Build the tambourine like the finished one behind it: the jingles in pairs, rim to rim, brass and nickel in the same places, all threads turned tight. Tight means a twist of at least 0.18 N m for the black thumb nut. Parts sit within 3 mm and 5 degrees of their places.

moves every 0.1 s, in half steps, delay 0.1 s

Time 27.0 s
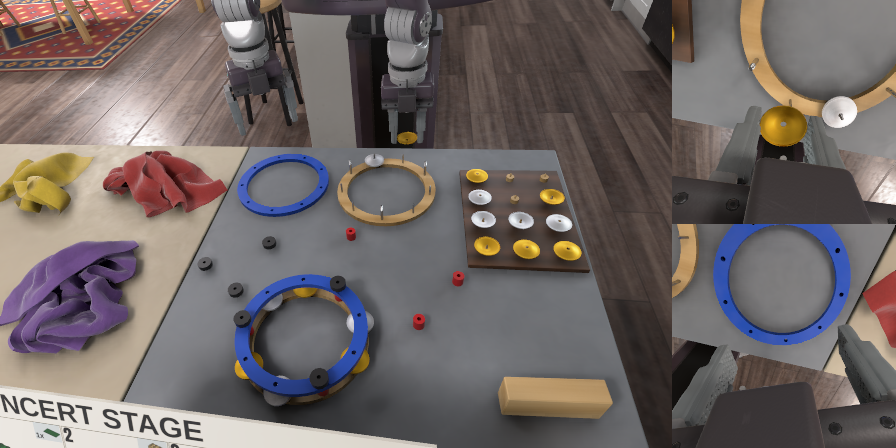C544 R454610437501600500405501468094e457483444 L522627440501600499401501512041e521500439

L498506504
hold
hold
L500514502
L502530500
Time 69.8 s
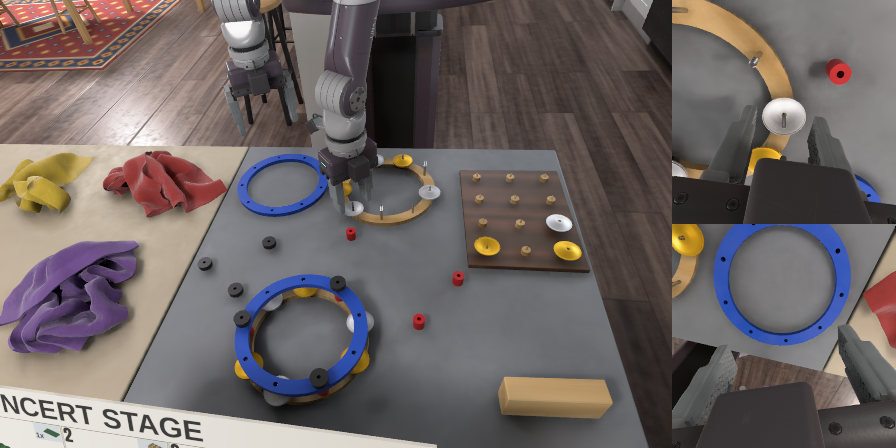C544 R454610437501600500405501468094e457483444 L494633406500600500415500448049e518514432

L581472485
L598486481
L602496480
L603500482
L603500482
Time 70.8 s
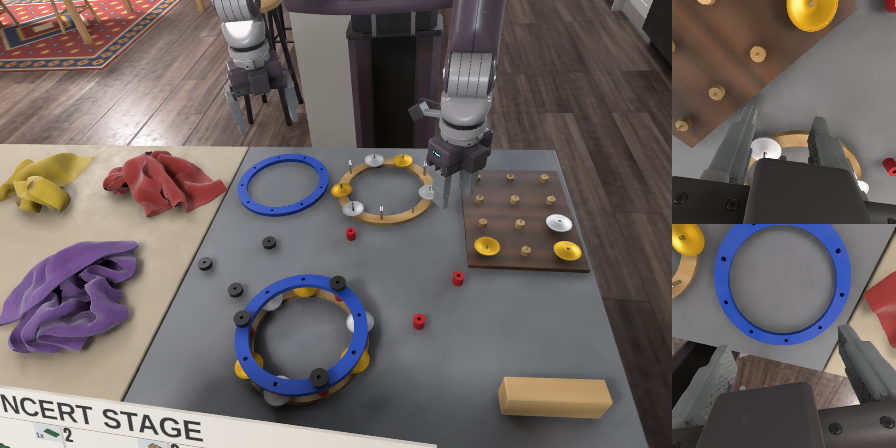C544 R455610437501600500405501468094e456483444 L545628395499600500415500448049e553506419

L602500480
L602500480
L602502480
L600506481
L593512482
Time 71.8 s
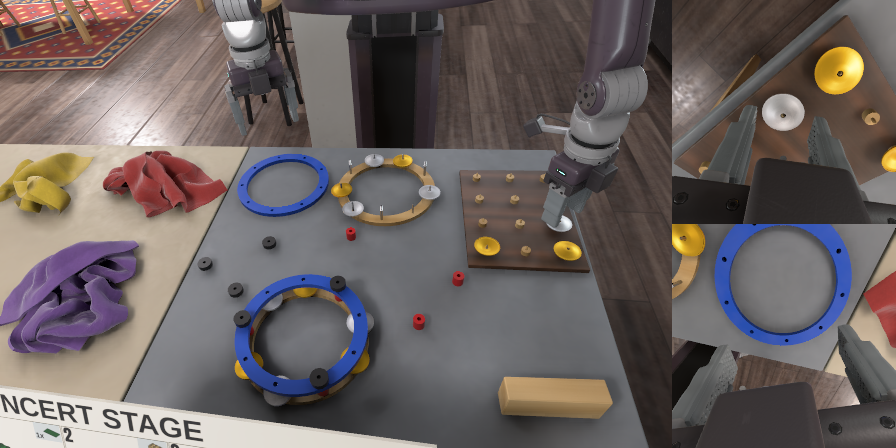C544 R455610437501600500405501468094e457483444 L584634386500600500415500448049e579514416

hold
L500510502
L502522502
L502524502
L500518502
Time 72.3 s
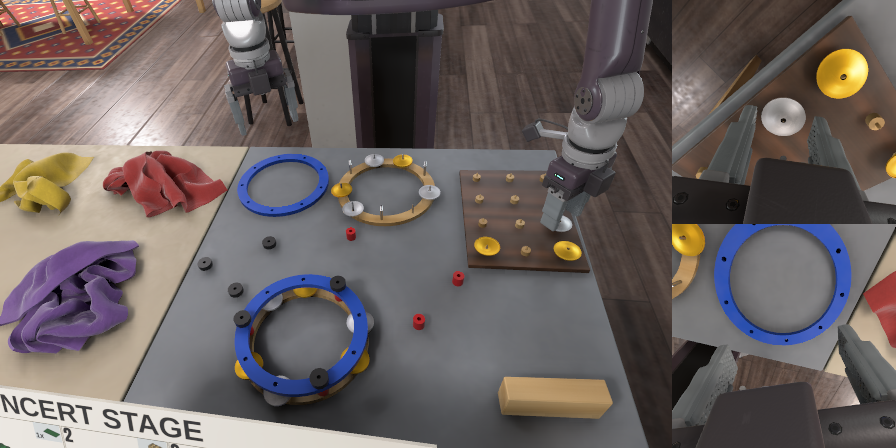C544 R455610437501600500405501468094e457483444 L585638386500600500415500448049e580518415

hold
L498500502
L500500502500500500489
hold
hold
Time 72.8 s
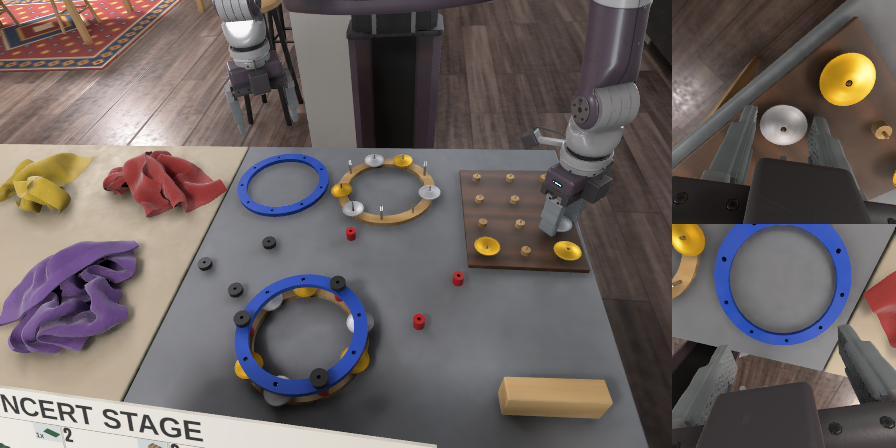C544 R455610437501600500405501468094e457483444 L585640386500600500415500448041e580519415

hold
L500498502500500500496
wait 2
L498486500
L498470500
L498450502
L492438505
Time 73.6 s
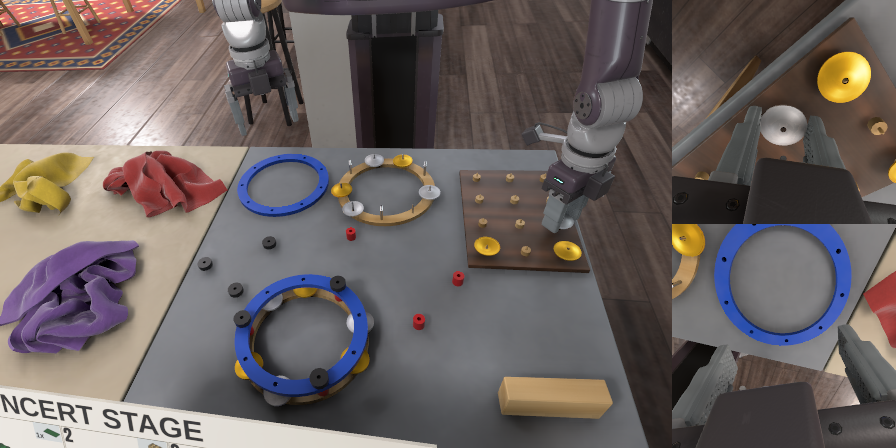C544 R455610437501600500405501468094e457483444 L584635386500600500415500448041e579514416

L461444510
L427462516
L408480520
L400492523
L398498522
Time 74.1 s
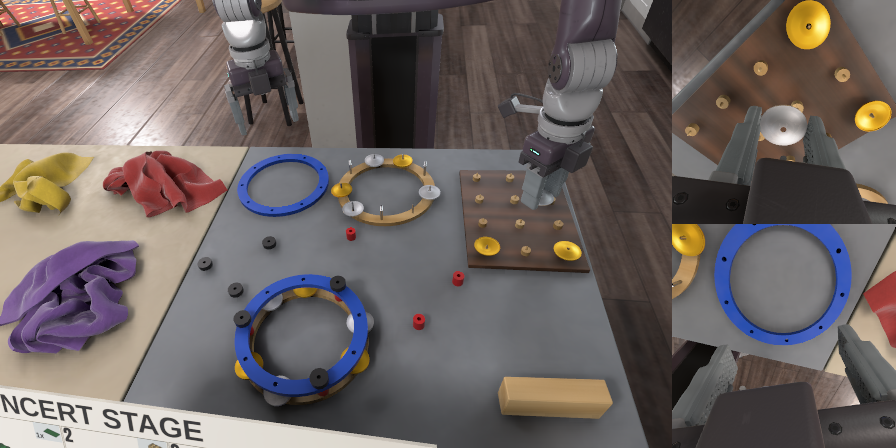C544 R455610437501600500405501468094e457483444 L568625390501600500415501448041e566504419

L398500522
L398502524
L398500524
L398500524
L398500522
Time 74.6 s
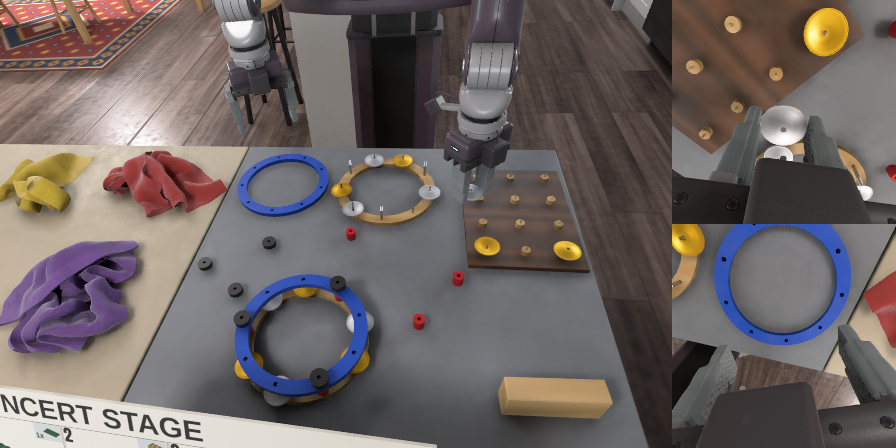C544 R455610437501600500405501468094e457483444 L540625396501600500415501448041e546504422

L398500522
L398502524
L398500522
L400500523
L398500524
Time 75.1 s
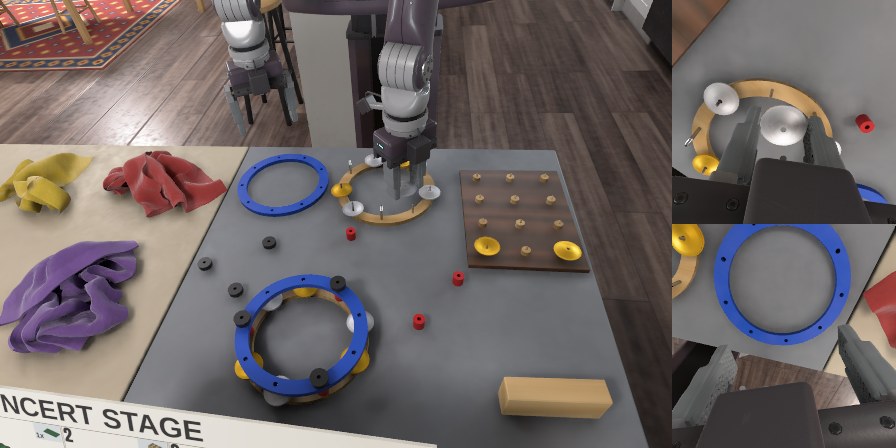C544 R454610437501600500405501468094e457483444 L513625402501600500415501448041e527506429

L404502521
L429512516
L459518511
L482512504
L494504501498500502500
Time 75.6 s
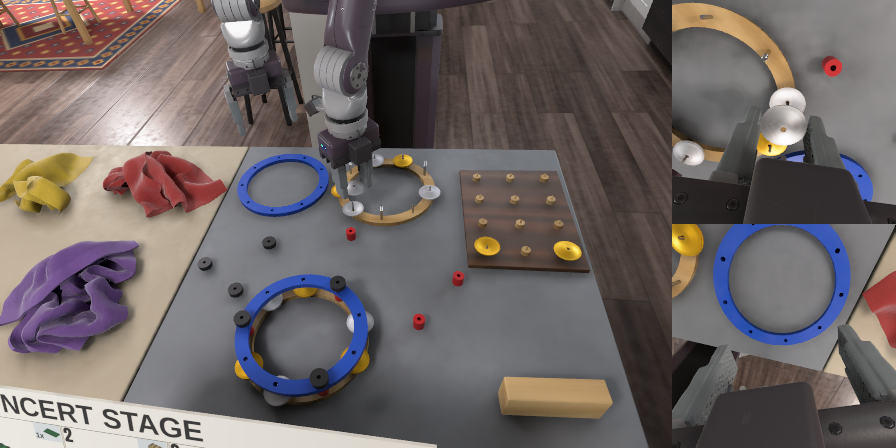C544 R454610437501600500405501468094e457483444 L494628406501600501415501448041e518512433

hold
hold
L502514504
L502530504
L502532504
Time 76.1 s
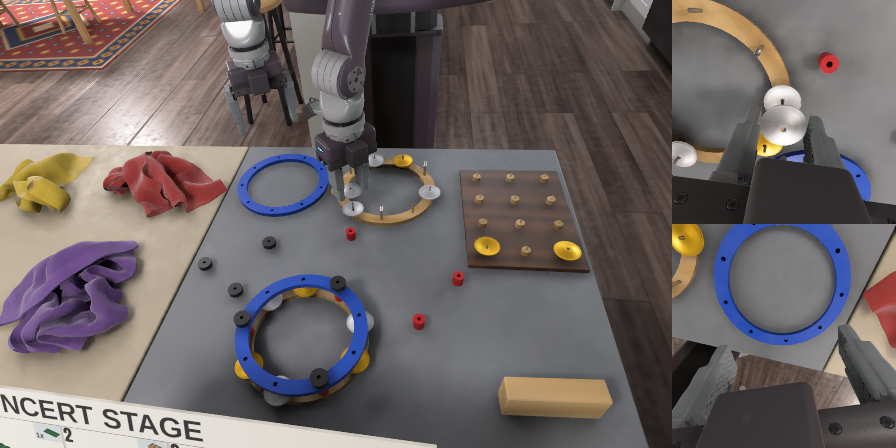C544 R454610437501600500405501468094e457483444 L493631406500600500415500448041e517515432

L500526502
L502524502
L502522502
L502518502
L502512500500500500510
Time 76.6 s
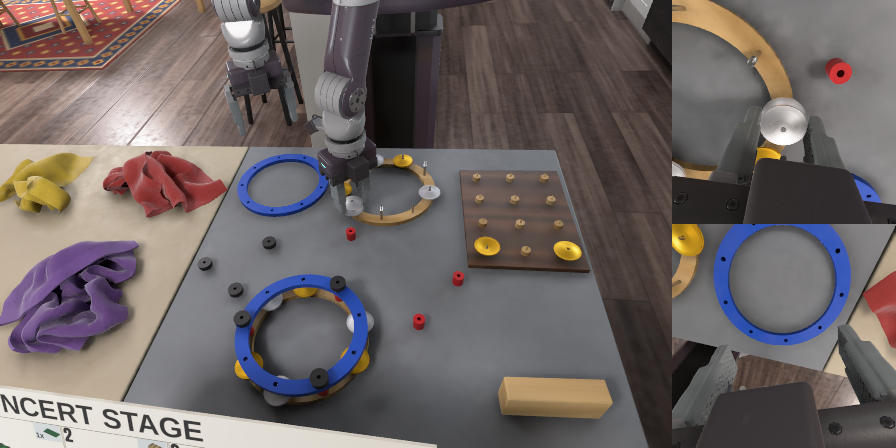C544 R454610437501600500405501468094e457483444 L493638406500600500415500448041e517521432

L502506500500500500508
hold
hold
hold
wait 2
L500486502
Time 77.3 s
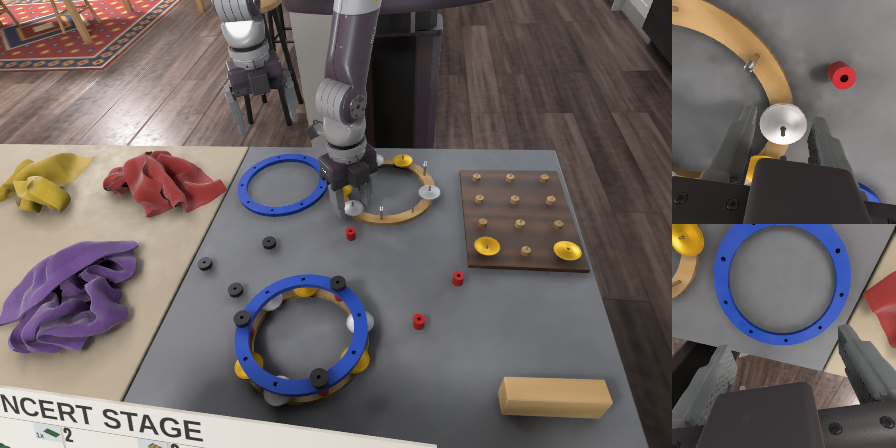C544 R454610437501600500405501468094e457483444 L493640406500600500415500448049e517522431

L500472502
L502464502
L506462499500502500500
L523462489500514500500
L540466481500528500500
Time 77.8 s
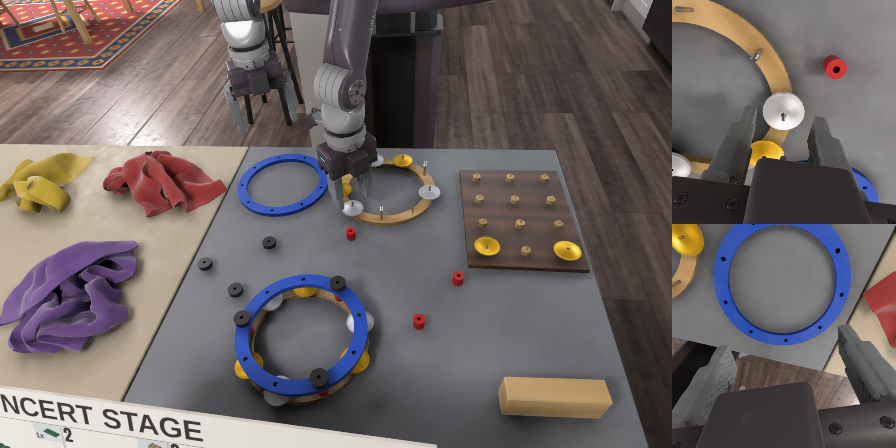C544 R454610437501600500405501468094e457483444 L494632406500600500414500449049e519514432

L553478474500536500500
L561490469500538500500
L563498469500536500500
L561500469500536498500
L563498469500538498500
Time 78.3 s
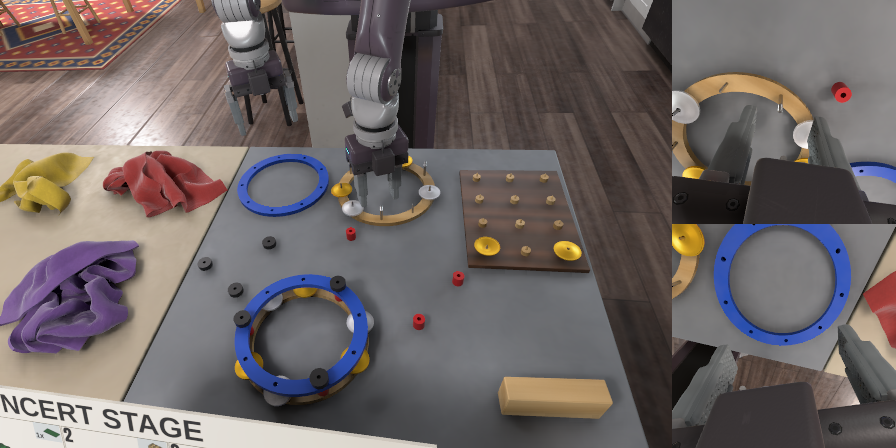C544 R454610437501600500405501468094e456483444 L509628397499600500402499481049e529510426

L563498469500536500500
L561500469500536500500
L561500469500536498500
L563498467498536498500
L563500469498536500500
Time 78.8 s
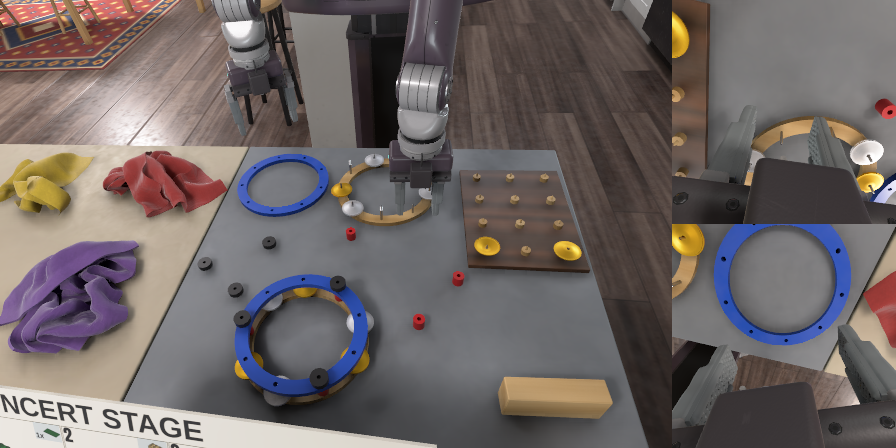C544 R454610437501600500405501468094e457483444 L526628388500600500401500515049e541511420

L561500469500536500500
L561500469500536498500
L561498469500536498500
L561500469500536498500
L555508474498536498500
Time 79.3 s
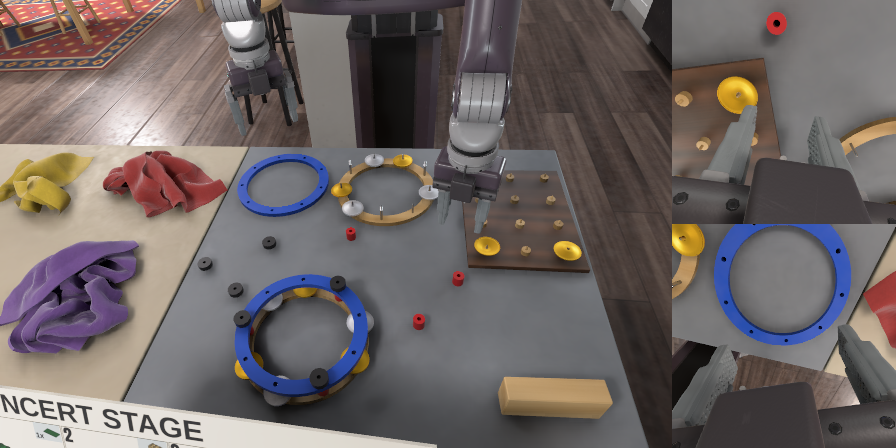C544 R455610437501600500405501468094e457483444 L543629379500600501412499548049e552513415

L546514477498536500500
L527516487500536500500
L510516497500534498500
L502510500498522498500
hold
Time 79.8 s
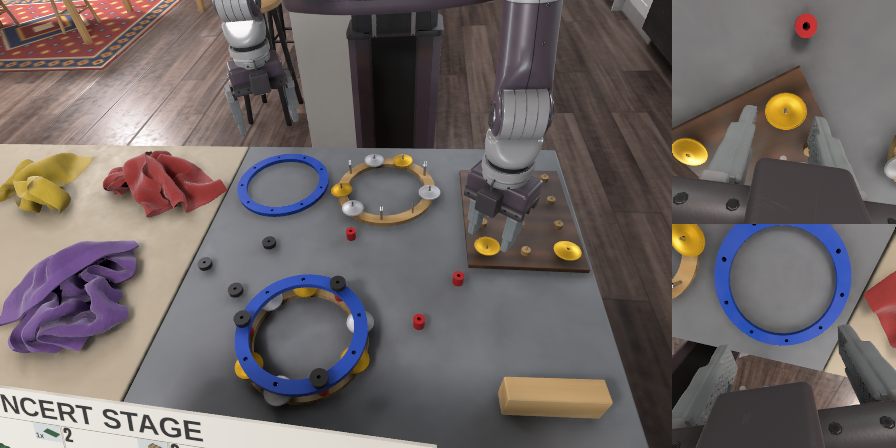C544 R455610437501600500405501468094e457483444 L551633374500600500433500574049e557518413

hold
hold
L498512502
L496524504
L496524502
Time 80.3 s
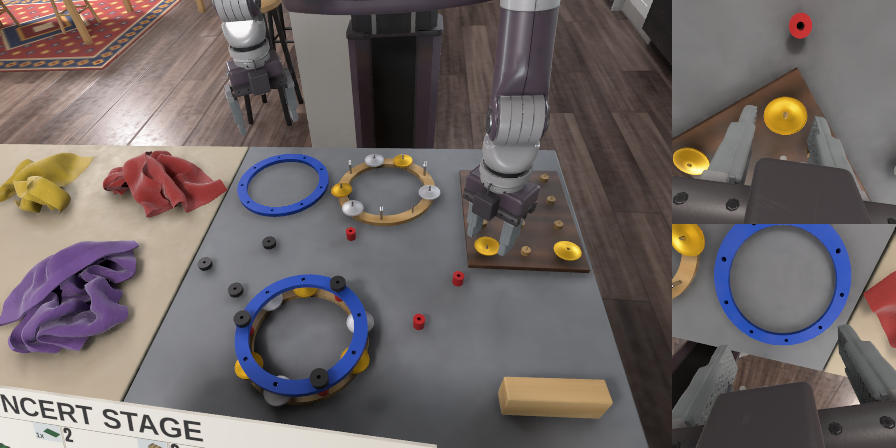C544 R455610437501600500405501468094e457483444 L550636375500600500434500575049e556521413

L500518502
L500510502
hold
L500498502
L500498502500500500489
hold
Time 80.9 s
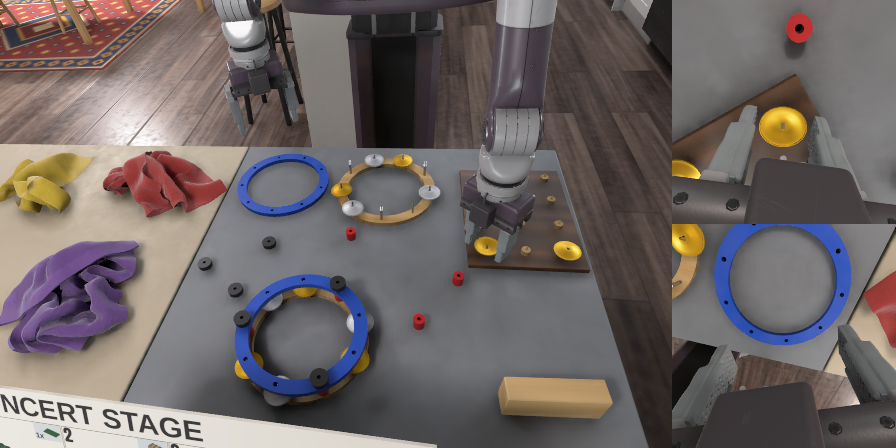C544 R455610437501600500405501468094e457483444 L550639375500600500434500575049e556523413

hold
hold
L502498502500500500496
hold
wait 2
L500486502
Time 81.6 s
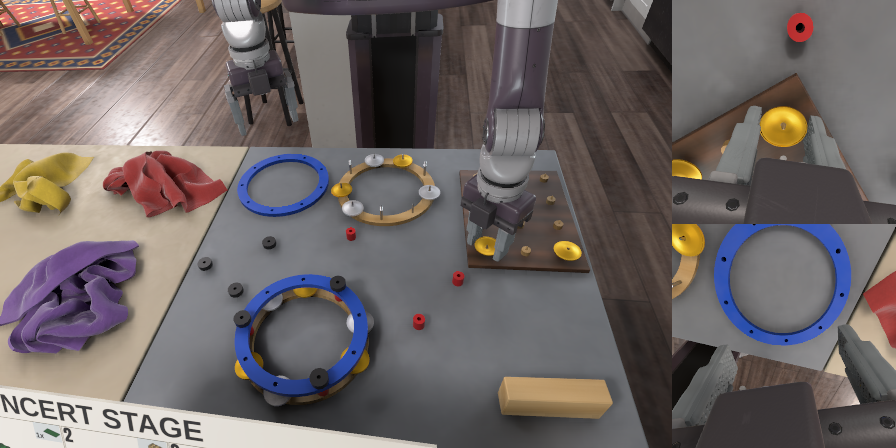C544 R455610437501600500405501468094e457483444 L550639375500600500434500575041e556523413

L500468502
L498448502
L493436509
L468444534
L440464559
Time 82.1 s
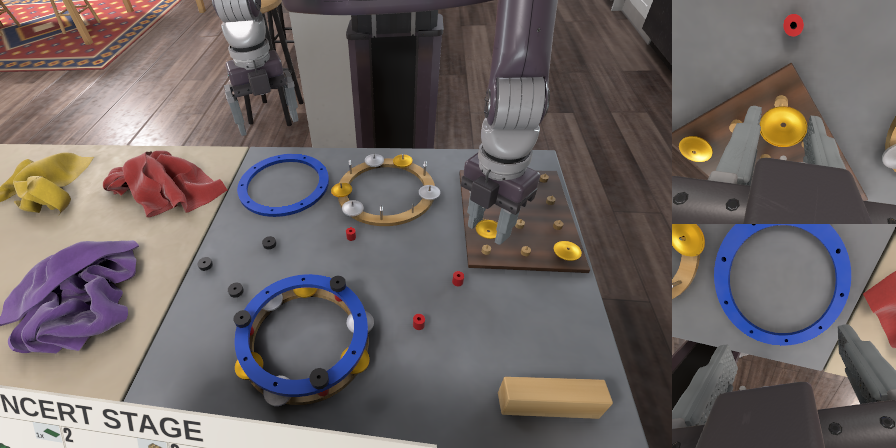C544 R455610437501600500405501468094e457483444 L547626378500600499433501575041e554511416

L426484573
L420496577
L420502577
L428504573
L448512554
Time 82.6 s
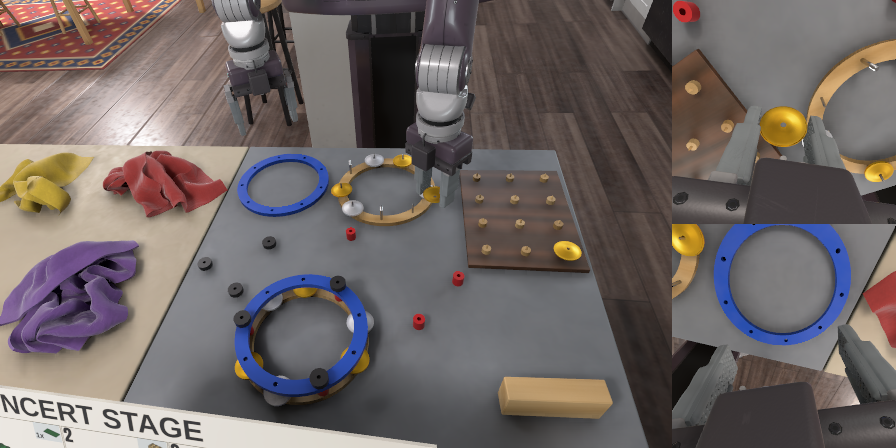C544 R454610437501600500405501468094e457483444 L527625397501600499433501575041e538504424

L468518534
L486514518
L497504506500500502500
hold
hold
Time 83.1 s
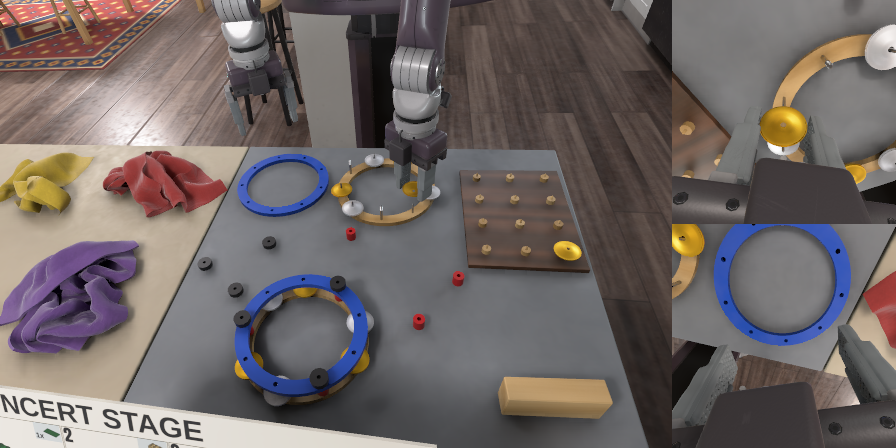C544 R454610437501600500405501468094e457483444 L522627402500600500433500575041e535506426

L500516502
L500532500
L500532500
L500526502
L500518502
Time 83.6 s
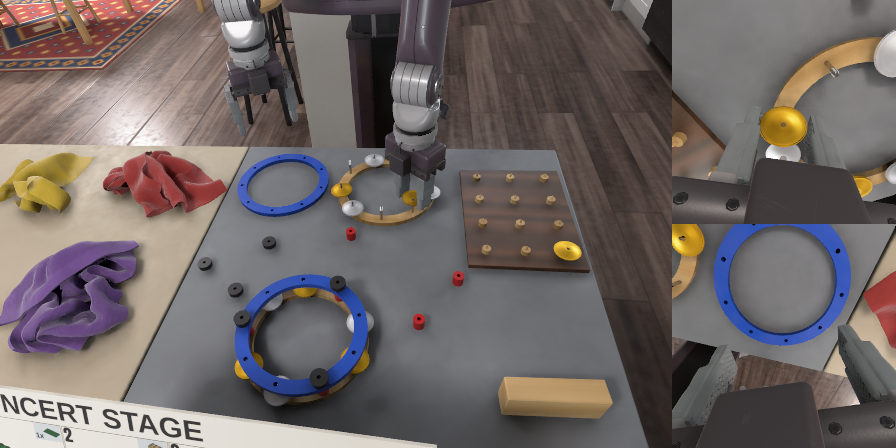C544 R454610437501600500405501468094e457483444 L522634402500600500434500575041e534512424

L502514502
L502518502
L500522502
L500520502
L502514500500500500510
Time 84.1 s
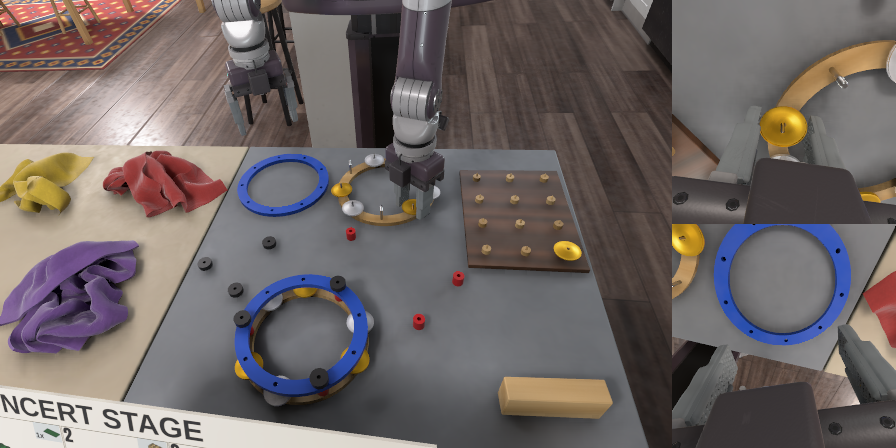C544 R454610437501600500405501468094e457483444 L522640402500600500434500575041e533517423

L502506502500500500508
hold
L500498502
hold
hold
L502486502
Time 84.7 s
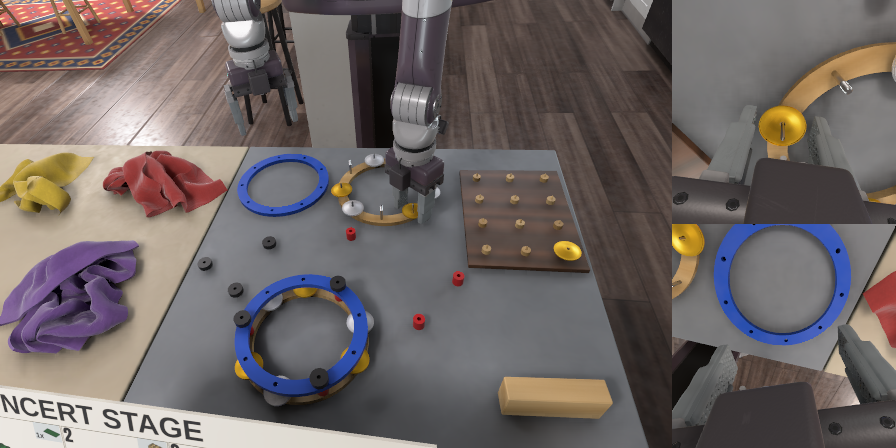C544 R454610437501600500405501468094e457483444 L522641402500600500434500575049e533518423

L502470502
L504454500
L511444495
L540454481
L571472466
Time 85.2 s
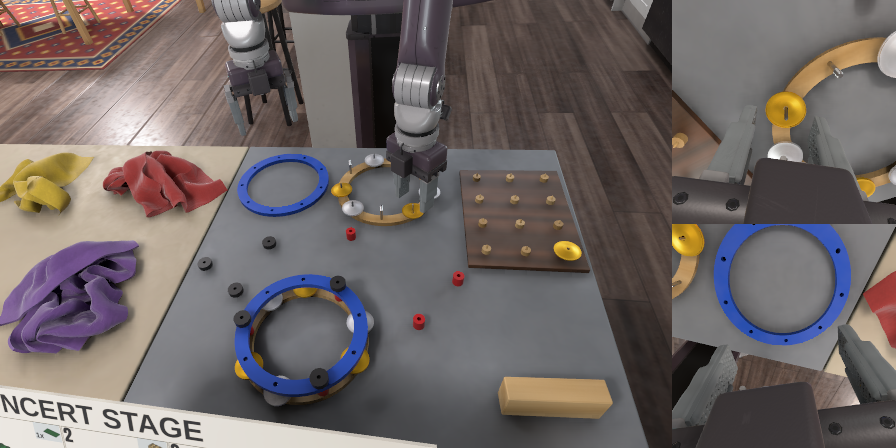C544 R454610437501600500405501468094e457483444 L524631400500600500434500575049e538508424

L588488458
L590496456
L592500455
L590500456
L592500455
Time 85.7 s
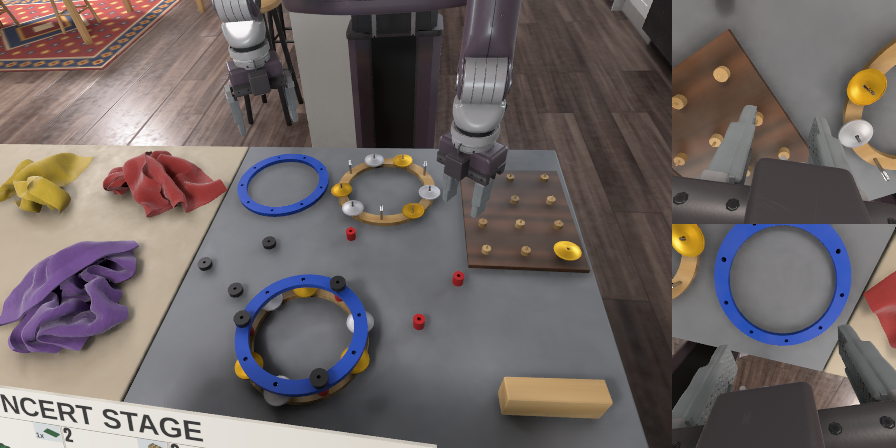C544 R455610437501600500405501468094e456483444 L547628388499600500434499575049e555508417

L592500455
L592500455
L592502457
L590508458
L580514459
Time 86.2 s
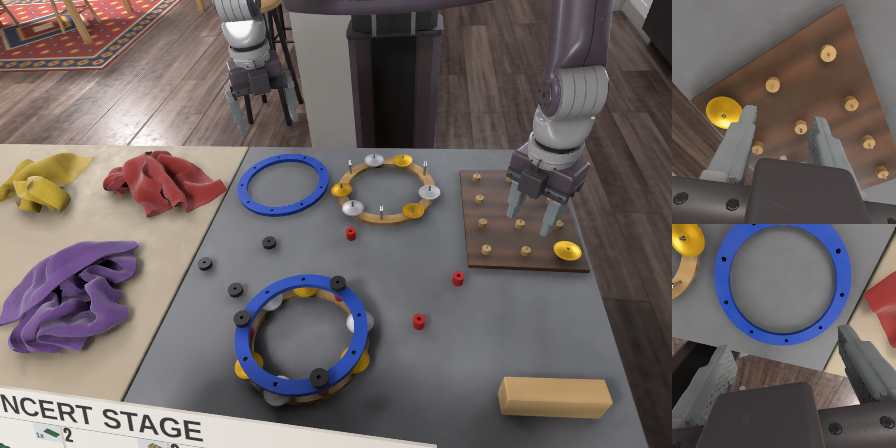C544 R455610437501600500405501468094e456483444 L572629376499600500434499575049e572514414

L555522472
L527528487
L510520497
hold
hold
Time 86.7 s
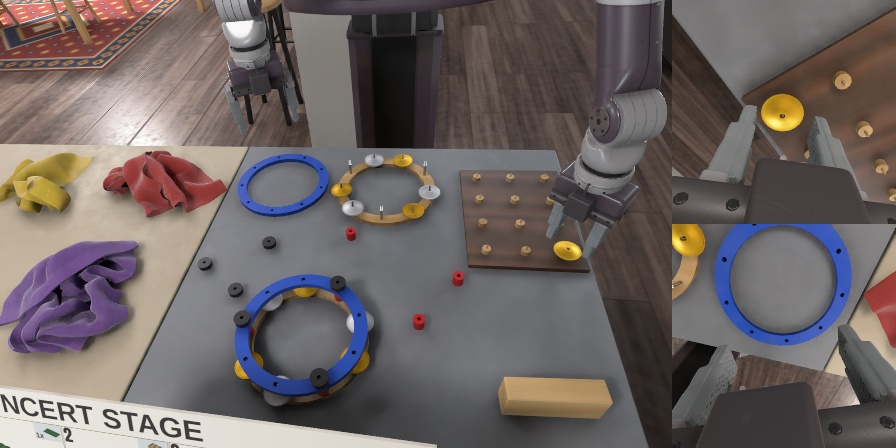C544 R455610437501600500405501468094e457483444 L582634371500600500434500575049e577521412

hold
L500510500
L500522500
L500524500
L500518500
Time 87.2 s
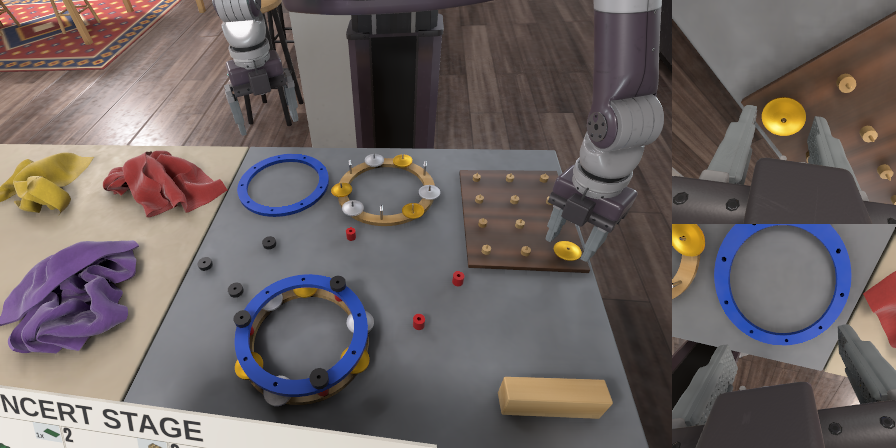C544 R455610437501600500405501468094e457483444 L582638371500600500434500575049e577525412

hold
L498500502
L498498502500500500488
hold
hold
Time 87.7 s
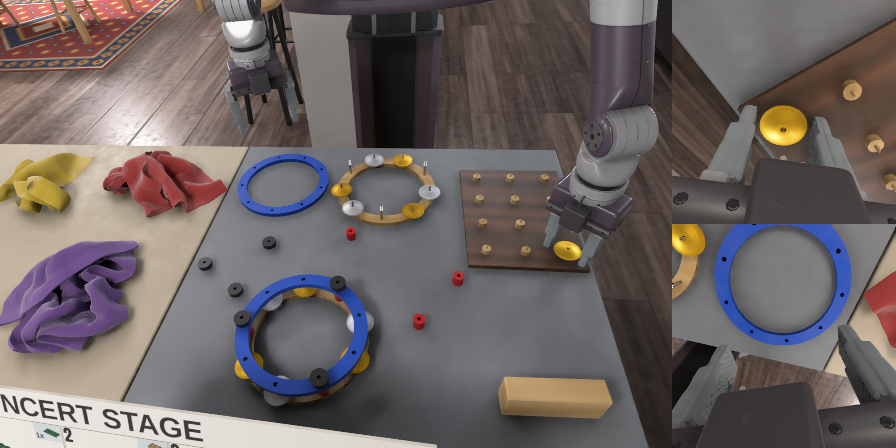C544 R455610437501600500405501468094e457483444 L582639370500600500434500575041e577527412

L500500502
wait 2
L500486502
L500470502
L500450502
L495440507
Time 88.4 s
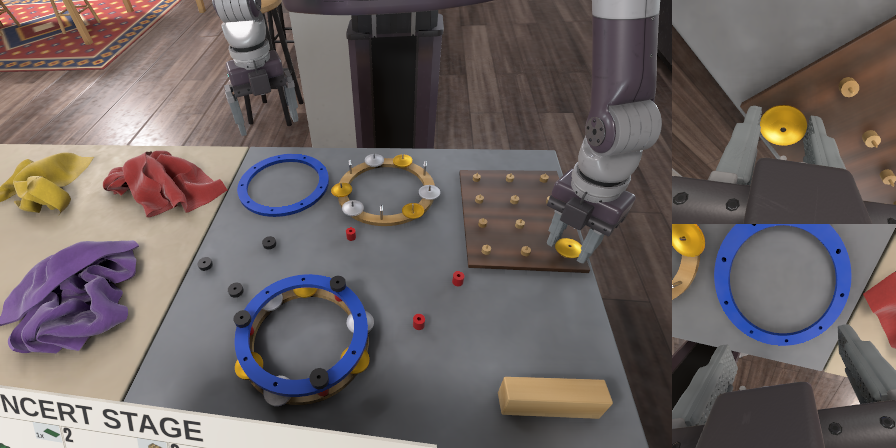C544 R455610437501600500405501468094e457483444 L582635370500600500434500575041e577521412

L466444518500500500500
L435458533
L418478543
L411492546
L411500548
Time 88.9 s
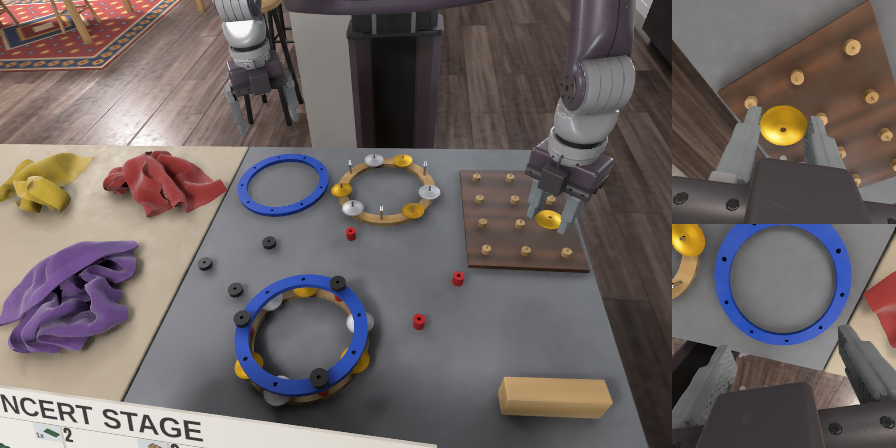C544 R455610437501600500405501468094e457483444 L568625378501600500433501575041e566508416

L409500549
L411500548
L409500548
L409500548
L411500548
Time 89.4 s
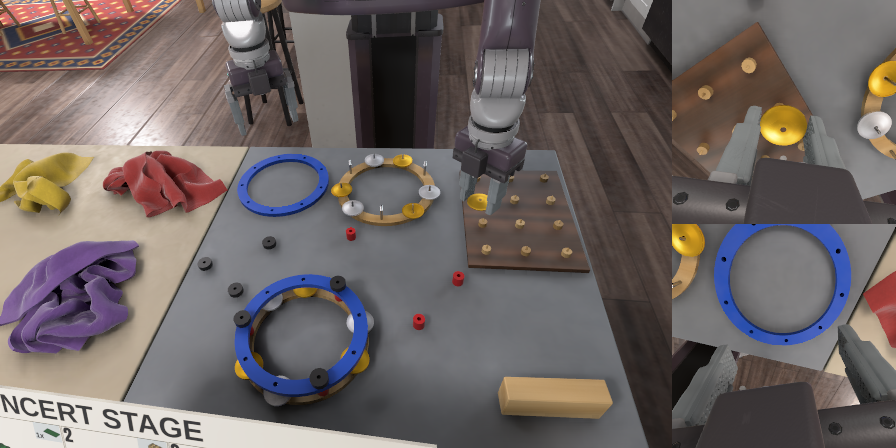C544 R455610437501600500405501468094e457483444 L543625390501600500434501575041e549505421

L413502546
L416504544
L437510533
L464518520
L485514510
